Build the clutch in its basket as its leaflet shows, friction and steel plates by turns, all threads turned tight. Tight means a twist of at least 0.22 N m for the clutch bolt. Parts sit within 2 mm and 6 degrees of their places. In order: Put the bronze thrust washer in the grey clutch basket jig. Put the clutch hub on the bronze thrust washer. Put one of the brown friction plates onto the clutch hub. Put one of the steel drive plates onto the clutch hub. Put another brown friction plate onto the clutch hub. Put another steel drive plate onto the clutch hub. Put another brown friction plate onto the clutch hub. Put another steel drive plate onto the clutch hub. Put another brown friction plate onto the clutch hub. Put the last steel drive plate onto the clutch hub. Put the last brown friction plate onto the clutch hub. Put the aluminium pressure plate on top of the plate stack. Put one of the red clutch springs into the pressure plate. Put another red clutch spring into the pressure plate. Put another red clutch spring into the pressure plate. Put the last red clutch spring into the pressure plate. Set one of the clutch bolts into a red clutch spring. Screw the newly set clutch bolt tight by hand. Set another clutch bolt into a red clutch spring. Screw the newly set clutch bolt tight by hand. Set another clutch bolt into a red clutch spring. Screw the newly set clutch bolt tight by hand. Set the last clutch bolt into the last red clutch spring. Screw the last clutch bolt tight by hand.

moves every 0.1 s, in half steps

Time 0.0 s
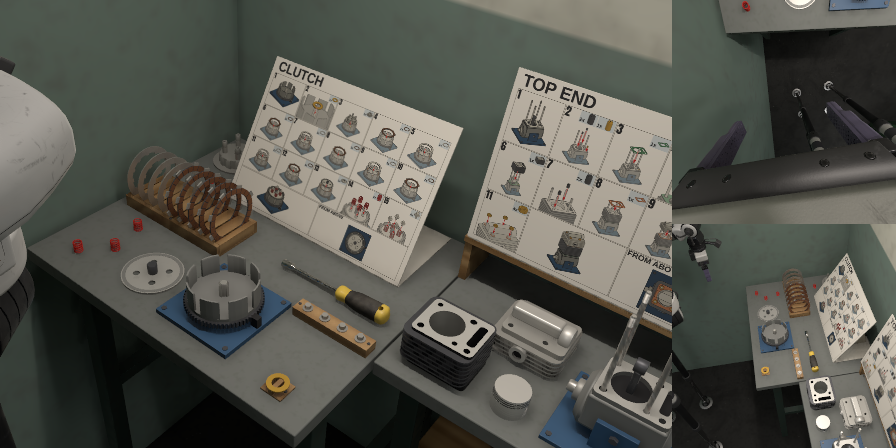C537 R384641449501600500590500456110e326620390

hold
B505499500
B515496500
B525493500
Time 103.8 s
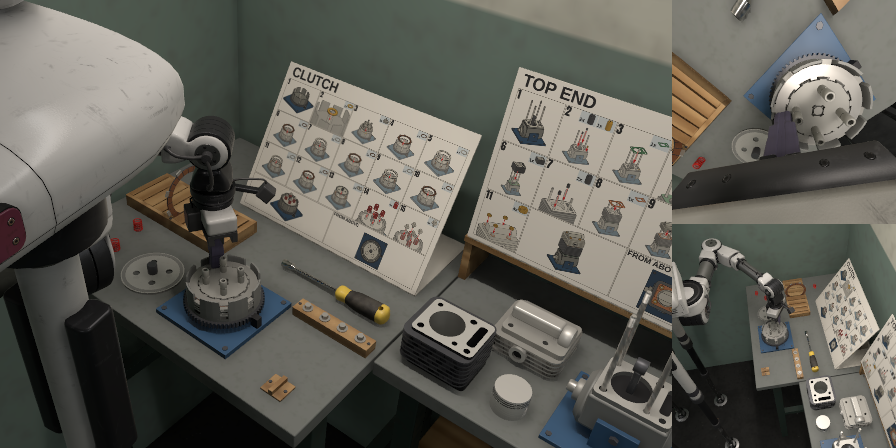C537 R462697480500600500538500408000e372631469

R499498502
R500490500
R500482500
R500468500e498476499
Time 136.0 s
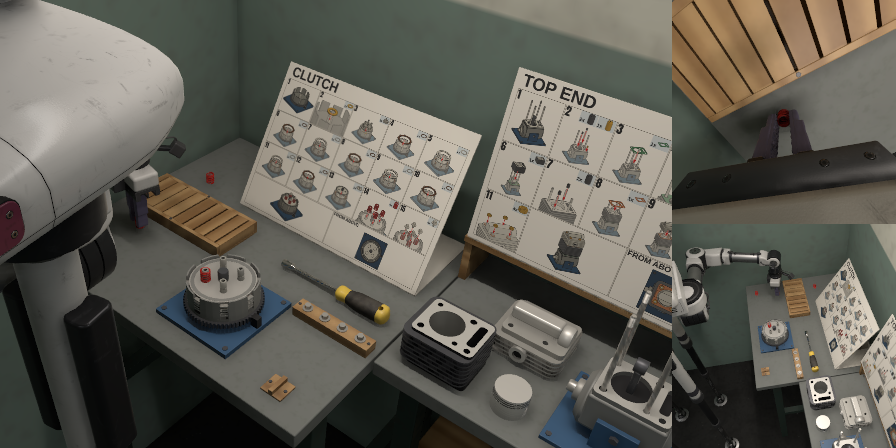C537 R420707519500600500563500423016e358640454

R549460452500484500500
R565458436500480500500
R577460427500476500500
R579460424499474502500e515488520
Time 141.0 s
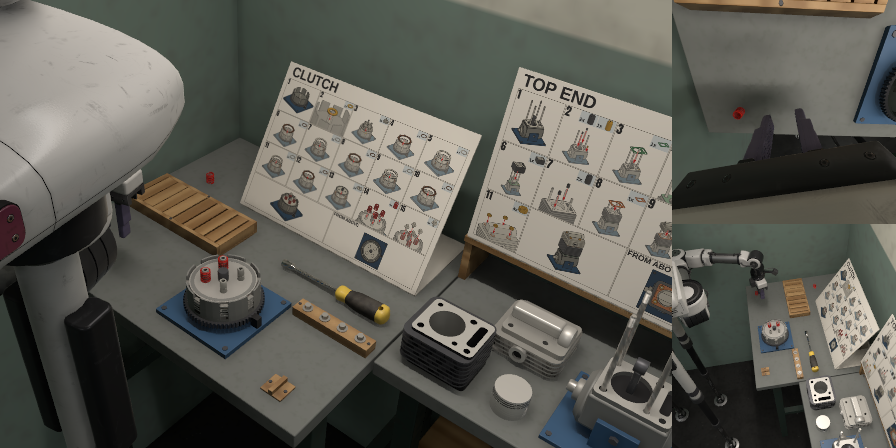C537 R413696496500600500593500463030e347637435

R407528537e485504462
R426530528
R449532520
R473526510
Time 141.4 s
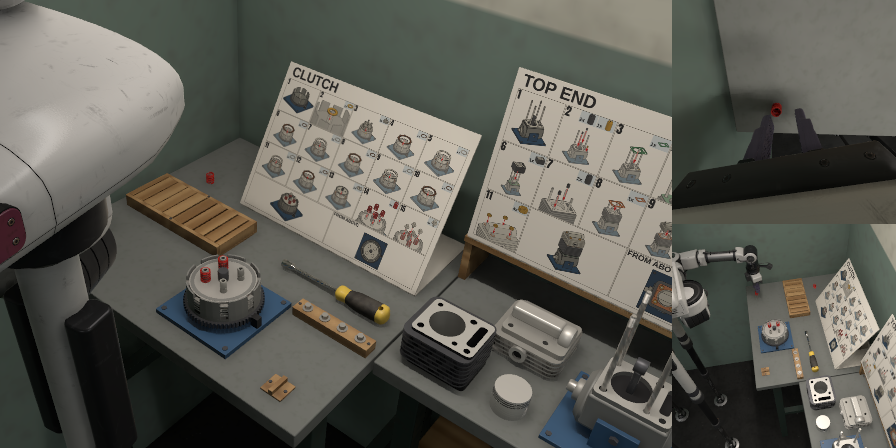C537 R398701502500600499593500463030e345639429

R489520505
R499510502
hold
hold
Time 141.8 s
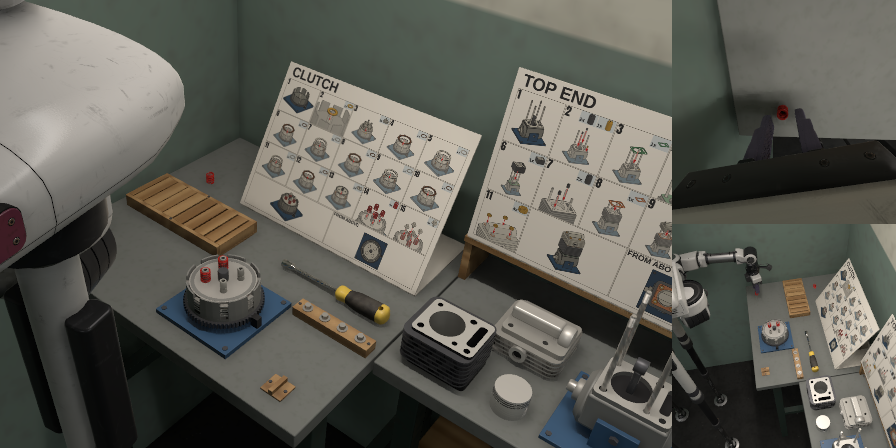C537 R396705503500600500593500463030e345641429

hold
R498506499
R497514498
R497524498501502498500
R497528498
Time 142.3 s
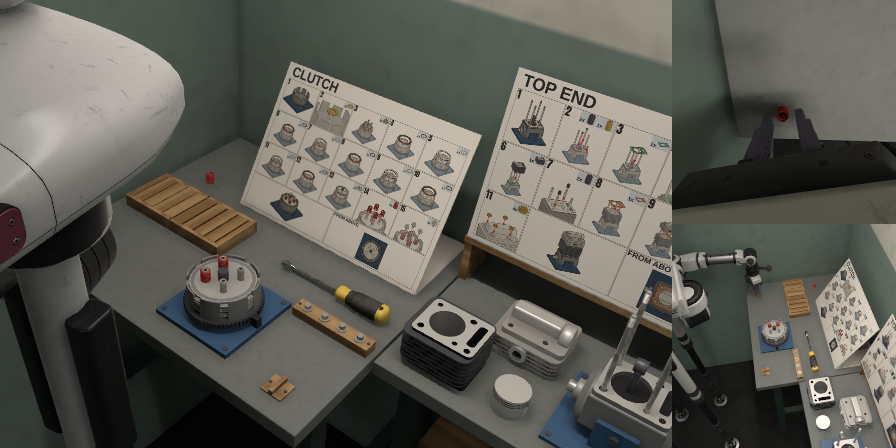C537 R396707503500600500593500462030e345642428

R496524499
R497516500
R500508500
hold
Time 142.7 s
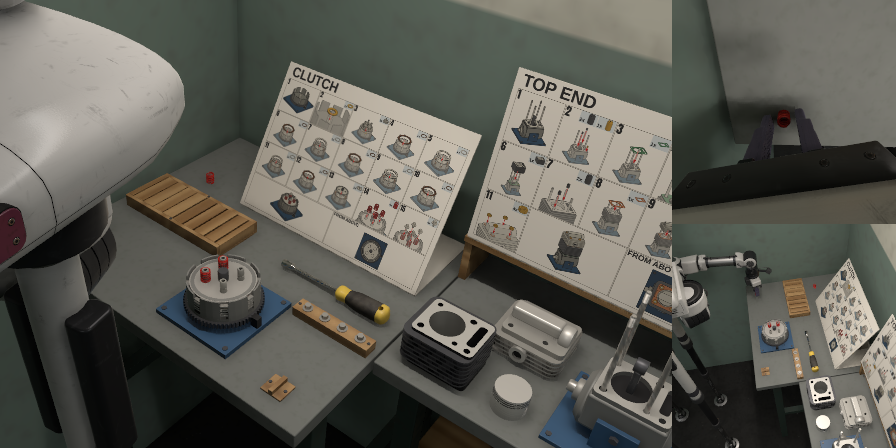C537 R395711502500600500592500462030e345644427

hold
R500500500500500500470
hold
hold
hold
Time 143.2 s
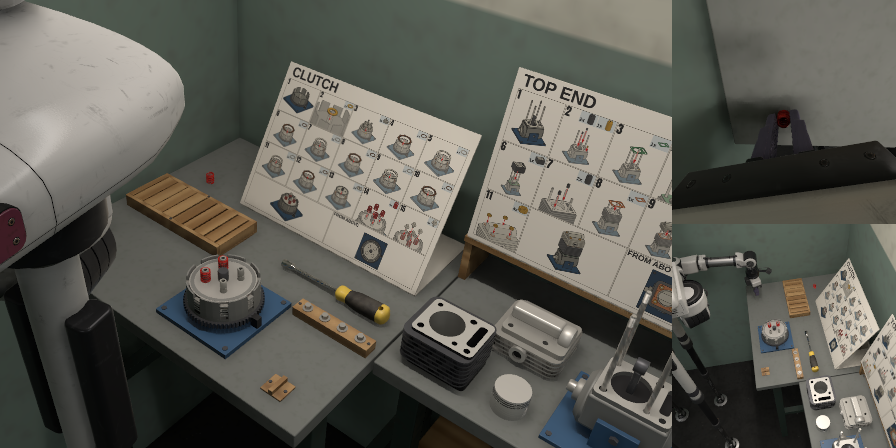C537 R395711502500600500592500462018e345644427

hold
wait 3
R501492498
R505484496
R517472490
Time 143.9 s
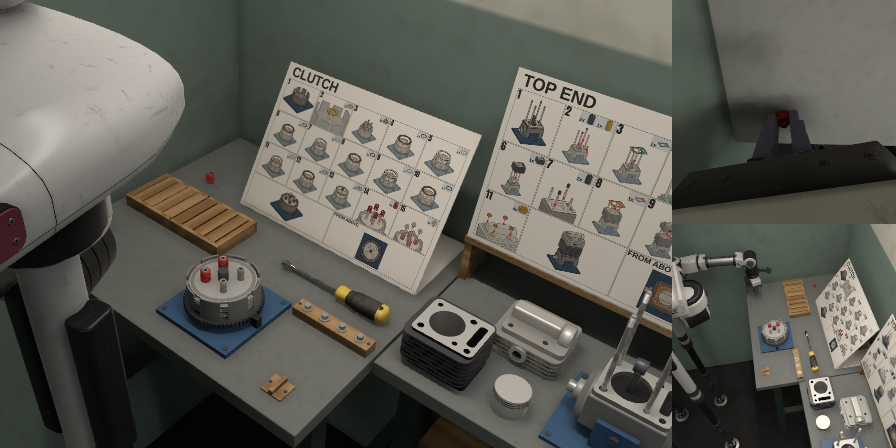C537 R395710502500600500592500462016e345644427

R536466481e500480507
R559460466
R577460454
R590460446
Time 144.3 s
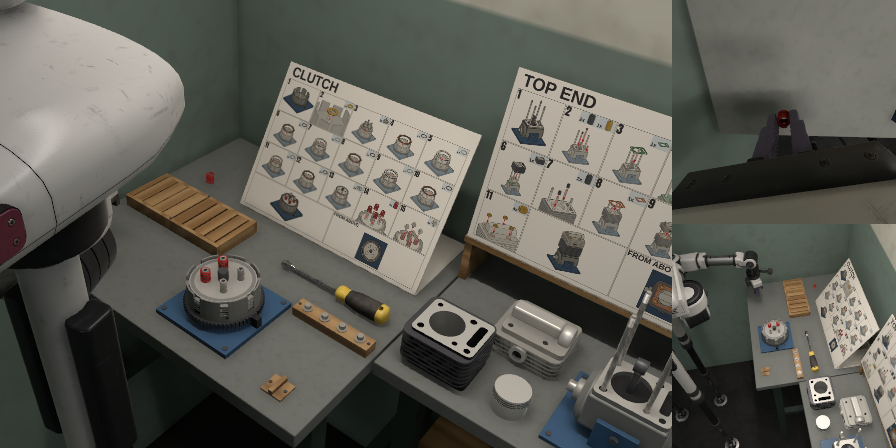C537 R406702496500600501592500462016e345640429

R596462446e515484540
R598464445497500500500
R598464445
R597464444
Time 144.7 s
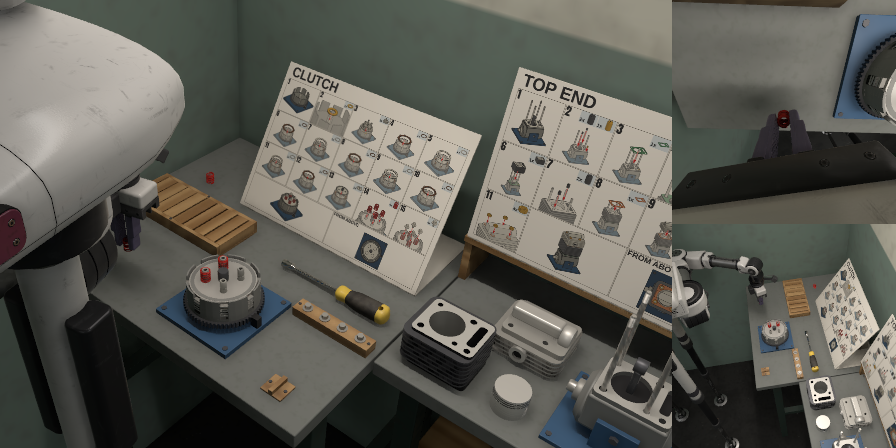C537 R426694485500600500592500462016e349638439

R597464444
R598464442e544482579
R598464445e560476588
R598464445e568476591
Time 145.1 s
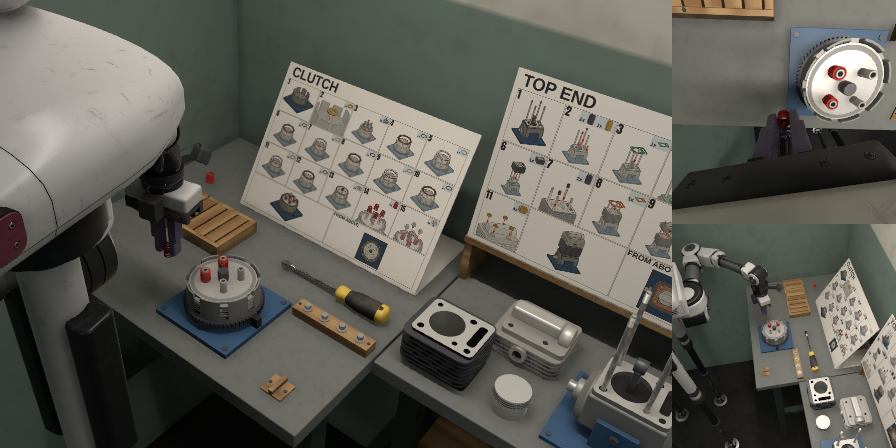C537 R443687475500600500593500462016e358634454

R594466447e578474590
R584482452e579484579
R570496461
R547516472
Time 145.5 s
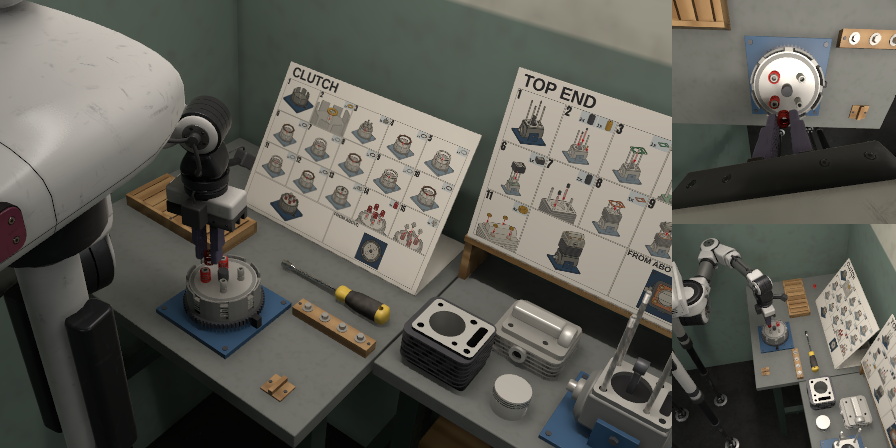C537 R462682465500600500593500462016e374630471

R529526484
R512524494
R504518498
hold
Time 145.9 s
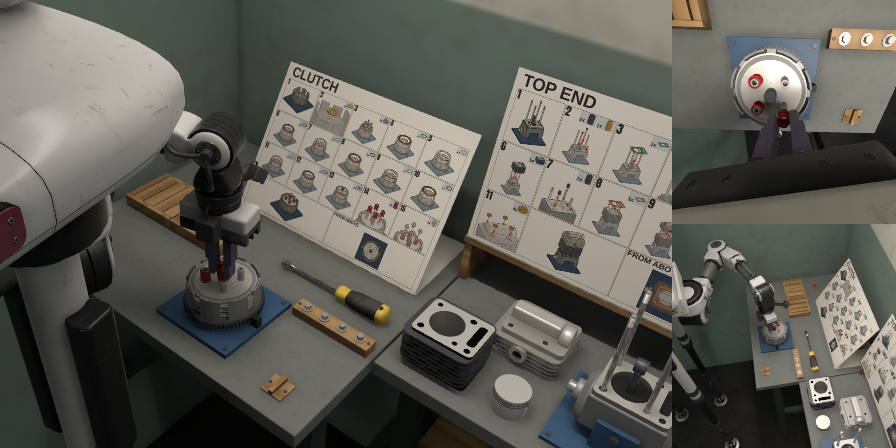C537 R467686462500600499592500462016e378633474

hold
R499500502
hold
hold
R502504501502498501500
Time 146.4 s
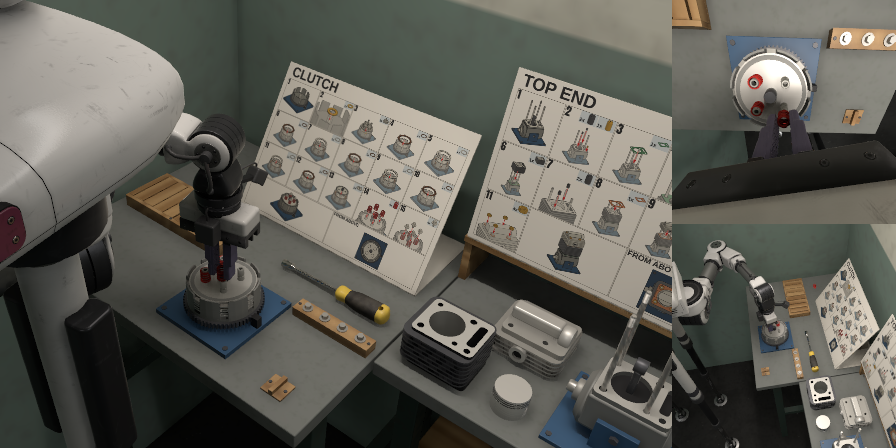C537 R467687462500600500592500462016e378633473

R502508504
R502514504
R500520503
R502526501
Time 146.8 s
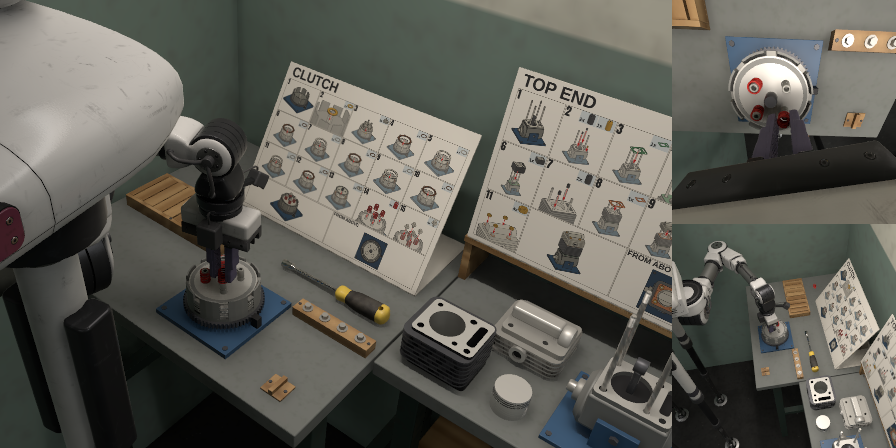C537 R467689462500600500593500463017e378634474

R499532502
R500526500
R499518502
R500514503
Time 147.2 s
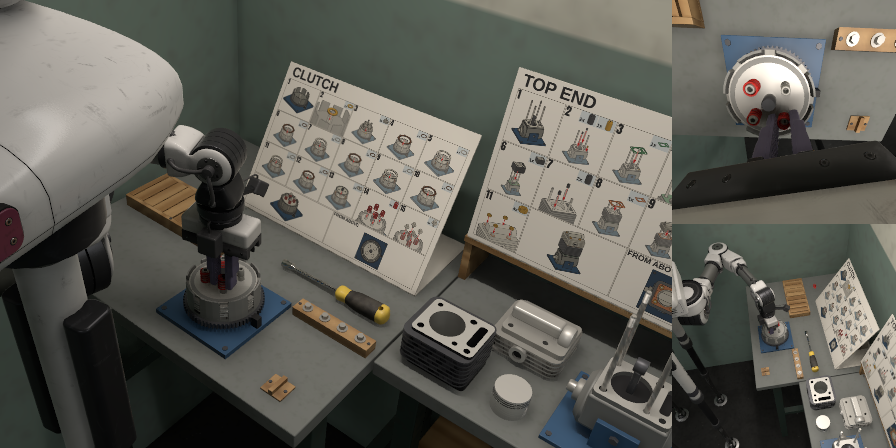C537 R467692462500600500593500463017e378636474

R500514503
hold
hold
R500510503500500500510
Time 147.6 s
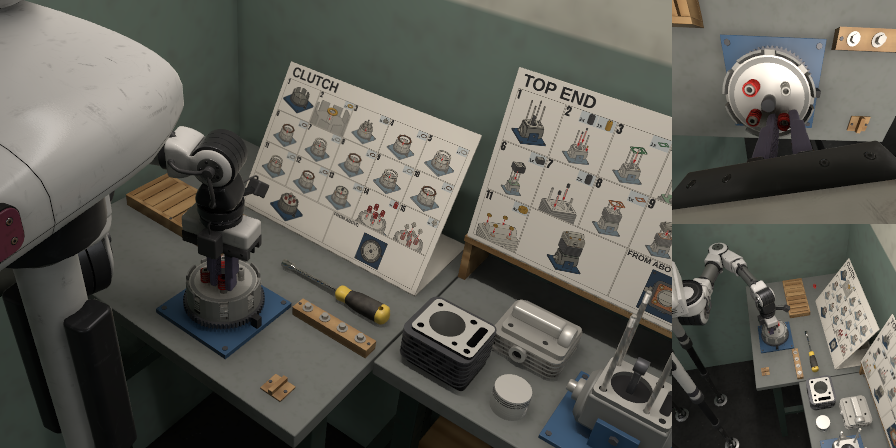C537 R467693462500600500593500463016e378636474

R500510503500500500505
hold
hold
hold
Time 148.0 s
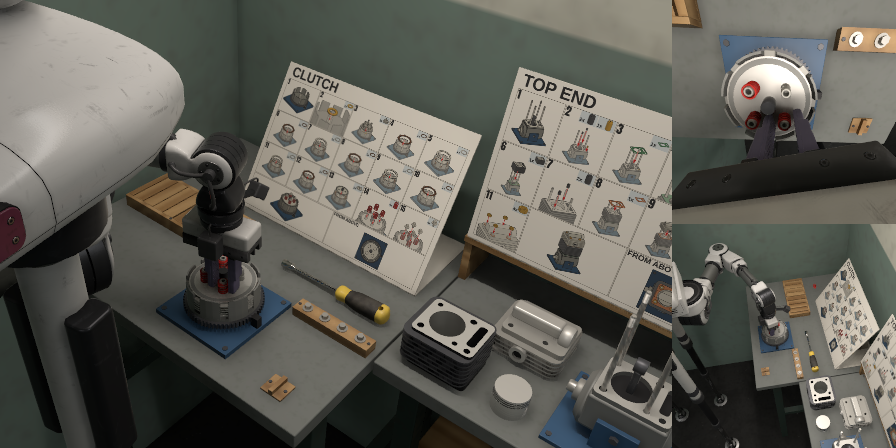C537 R468694463500600500593500463021e378637474

hold
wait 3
R500488500
R499476502500500500509
R497464515500502500500
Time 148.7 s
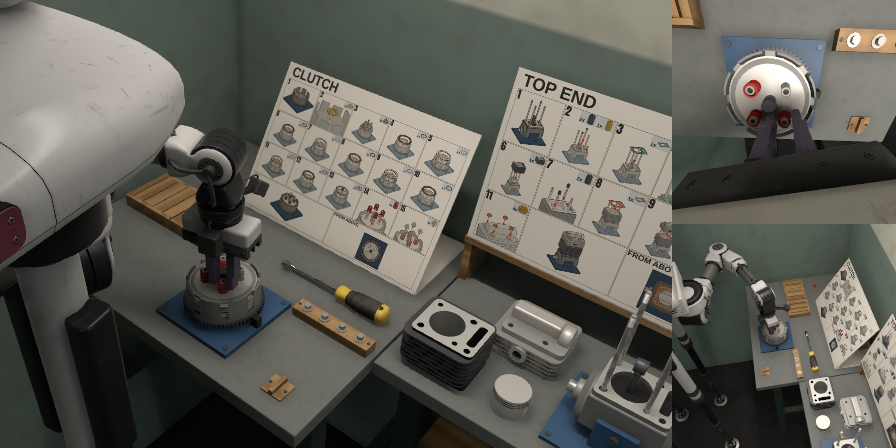C537 R468693463500600500593500463021e378636474

R492460531500504500500
R488470561500508500500e485476490
R484486584500512500500
R481502605500516500500
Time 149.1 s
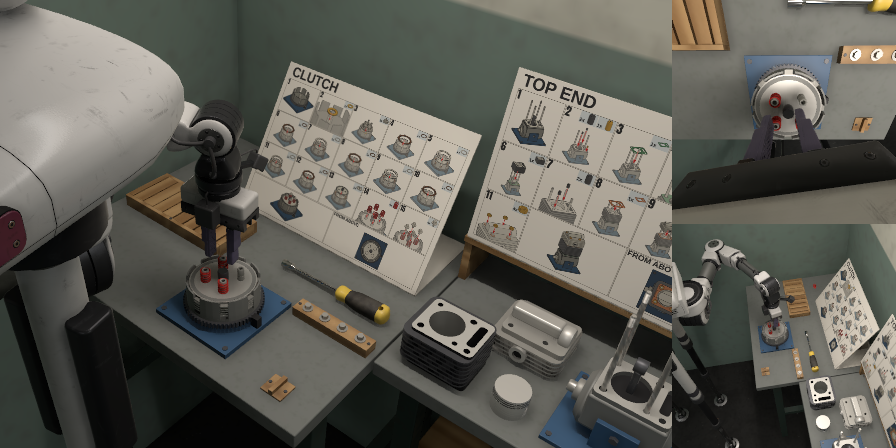C537 R466686471500600500591500459030e375632472

R478512612500518500500
R477518619500518500500
R478518620500518500500e505506503
R478520620501518498500e511498508
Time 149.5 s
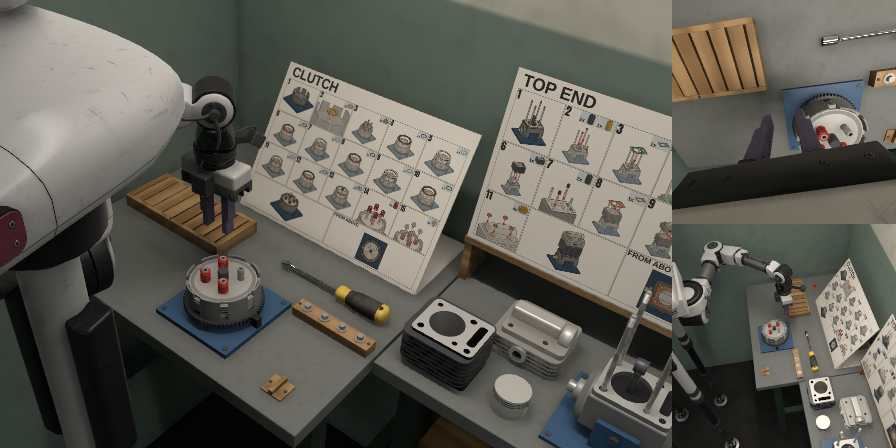C537 R460689497500600499585499447030e374634471

R478520620503518500500
R477520621503516500500
R480518621502518501500
R478520620502518501500
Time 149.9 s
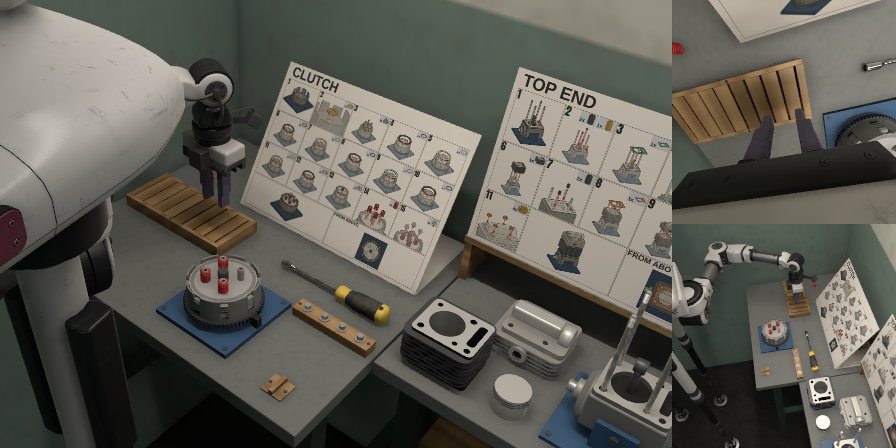C537 R456693521500600499577499437030e379635474

R478518620503518500500e543500529
R477518621501518498500e549496531
R480518621503518500500
R480522616503516500500
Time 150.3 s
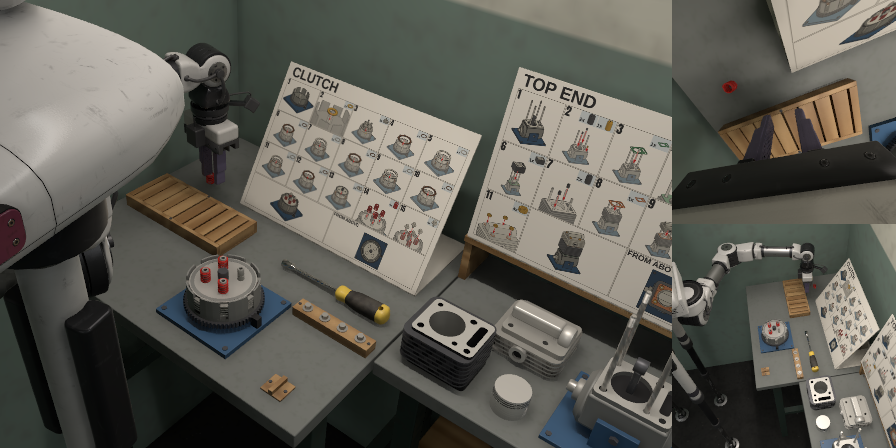C537 R451696545500600499569499427030e389636480

R482524608502516501500
R484528587502512501500
R492530563503510500500
R497528535
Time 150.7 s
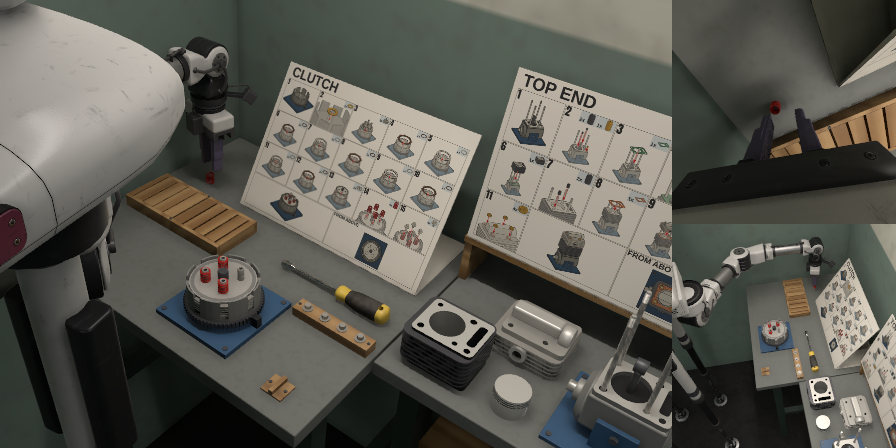C537 R447701562500600499563499422030e402638486

R500520514
R499512504
hold
hold
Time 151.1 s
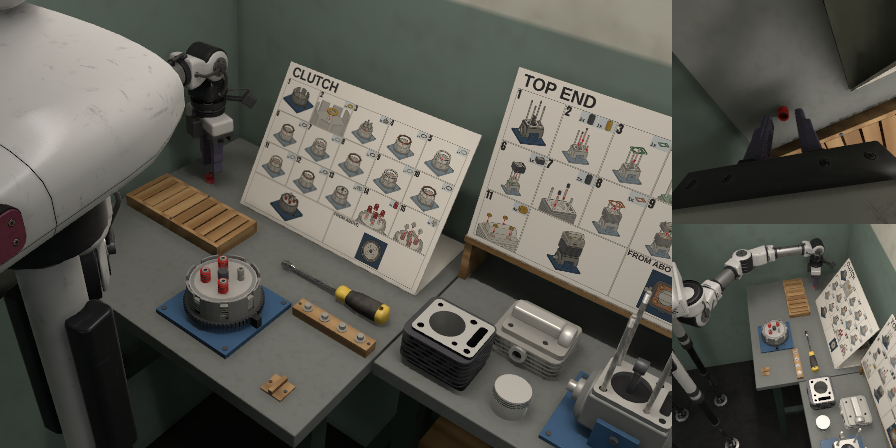C537 R447705565500600500561500421030e404640486

hold
R497506498
R495514497
R492522497e496504499
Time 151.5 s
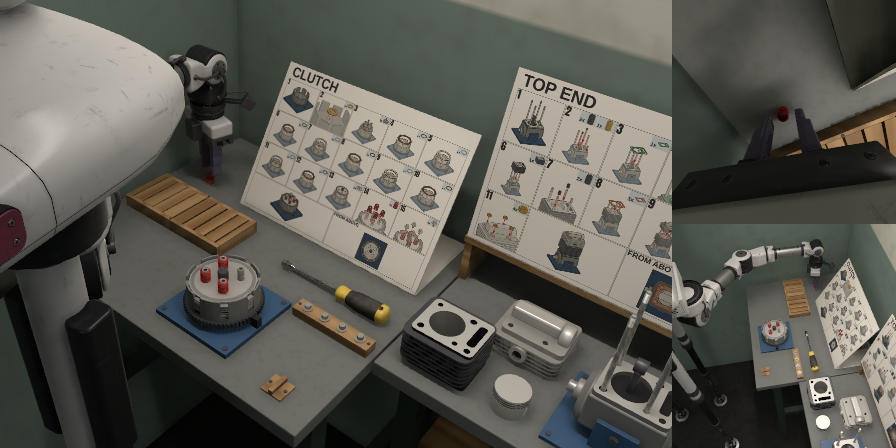C537 R446707565500600500561500421030e403641486

R492526497502500501500
R494522498
R498516499
R499508502
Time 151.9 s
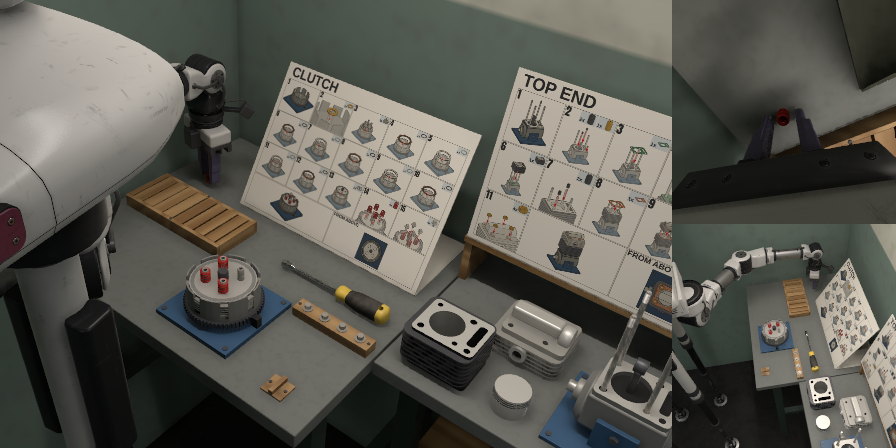C537 R445711564500600501561501421030e402642485

hold
hold
R500500500500500500470
hold
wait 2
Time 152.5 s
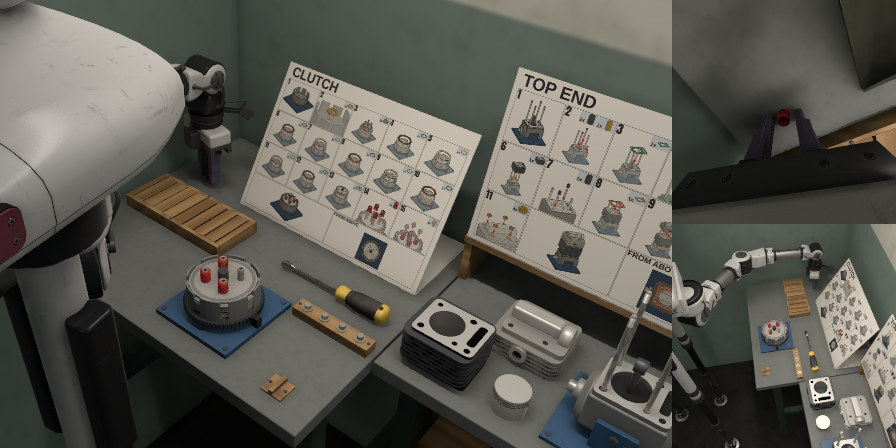C537 R445711565500600501561501421022e402642485

hold
hold
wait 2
R500492497
R501482491
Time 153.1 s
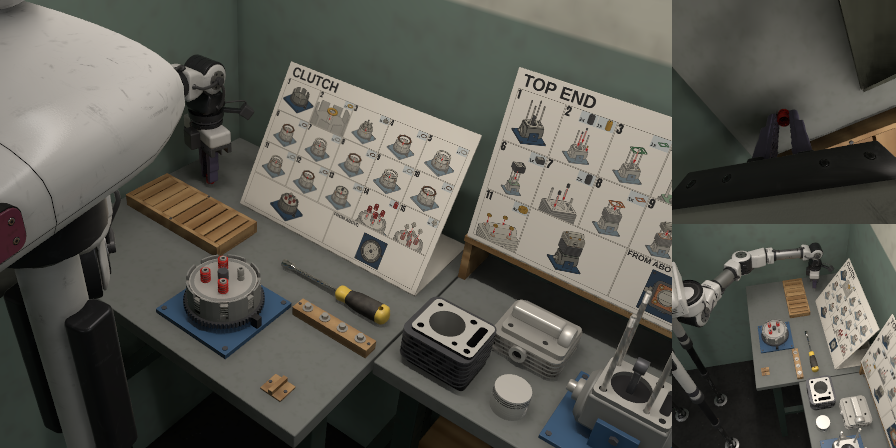C537 R445711564500600501561501421016e402642485

R507470473
R515466452
R522464425e447482482
R528468399497500500500e440482474
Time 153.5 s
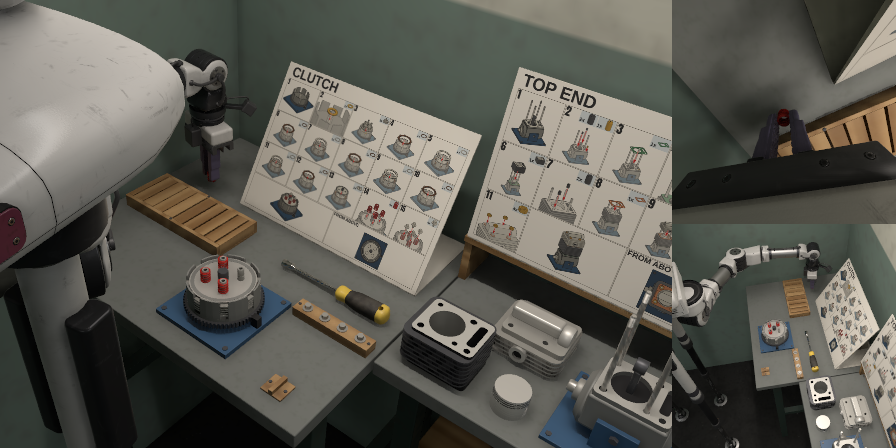C537 R448704556500600501561501421016e394639483

R531470385e443484474
R535472380
R535474380
R535472380
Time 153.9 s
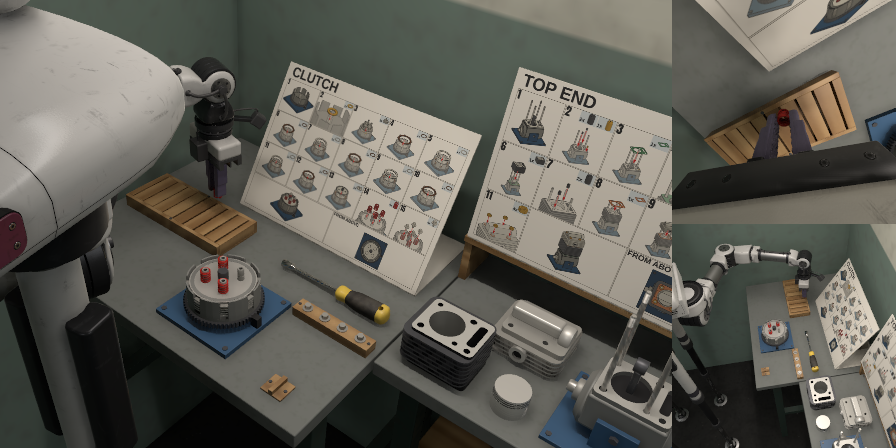C537 R454699535500600501561501421016e383637477

R533472378e470488481
R533472378e480486486
R535472380e489488492
R536474378e495490497
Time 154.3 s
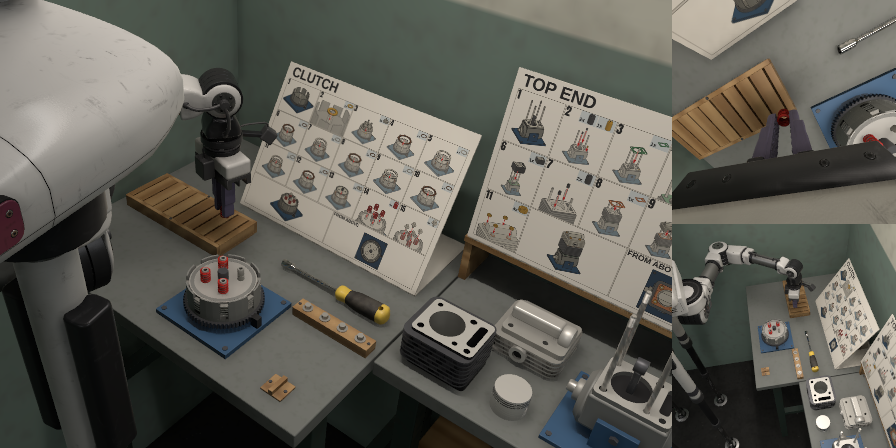C537 R462692508500600501561501421016e378634474

R536476378e503490502
R535472380
R532476383
R531478392
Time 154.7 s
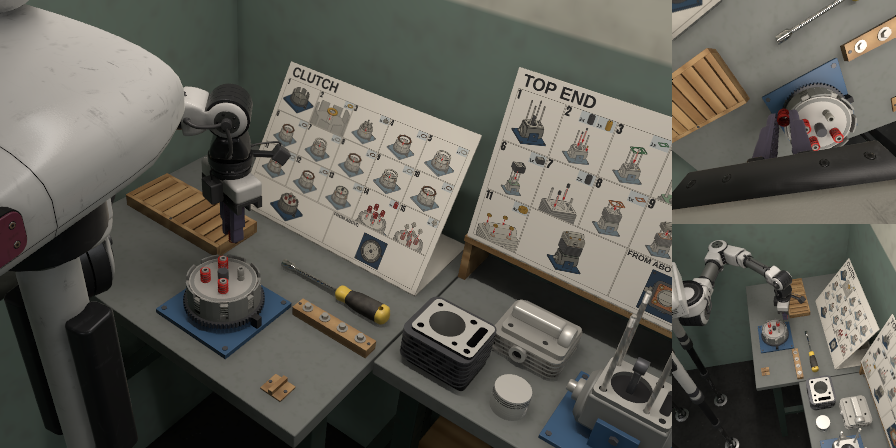C537 R469686484500600501561501421016e379632475

R526490413
R518500437
R510508465497500500500
R505510486
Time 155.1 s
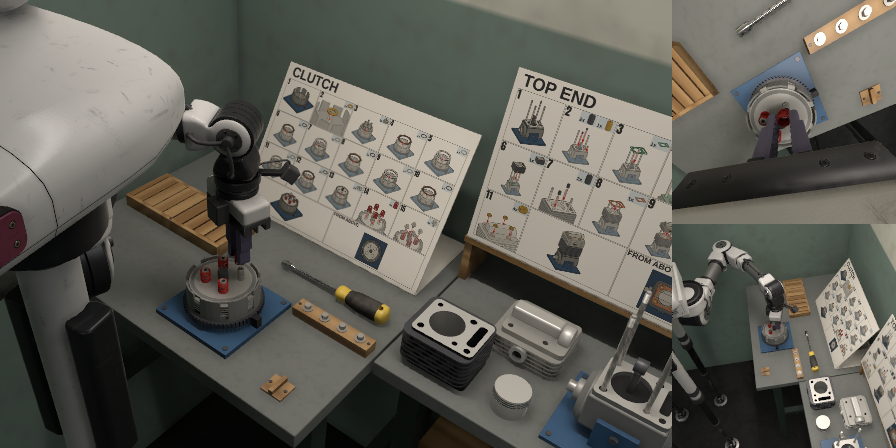C537 R473686470500600500561500421016e383632477

R502508497
hold
hold
hold
R502504501
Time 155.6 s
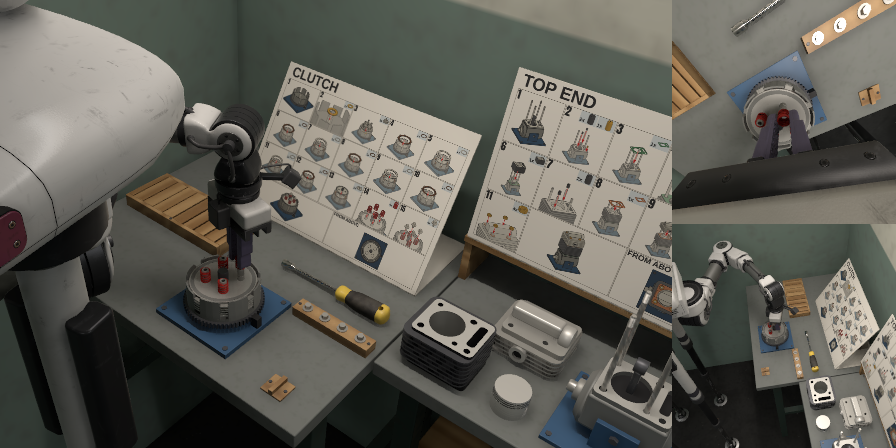C537 R473687470500600500561500421016e383633477

R502508504
R502516504
R502522501e500504500
R502526501503500500500
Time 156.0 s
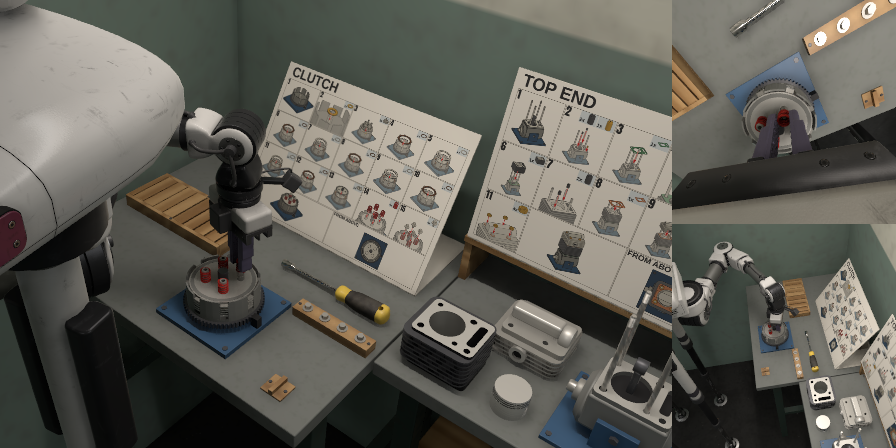C537 R473690470500600499561500421016e384634477

R502524501
R500520500
R500516500
hold
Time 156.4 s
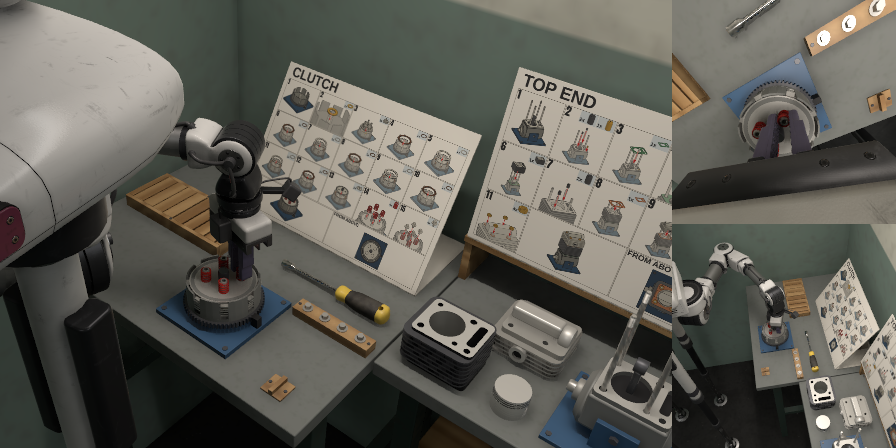C537 R474693470501600501561500421015e383636477

hold
R499504502499500502510
R499504502499500502506
hold
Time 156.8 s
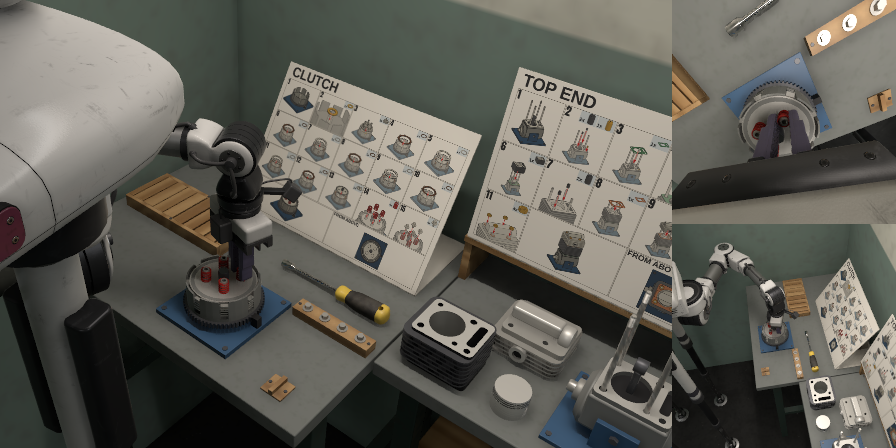C537 R474693470500600501561500421015e384636477

hold
hold
hold
hold
hold
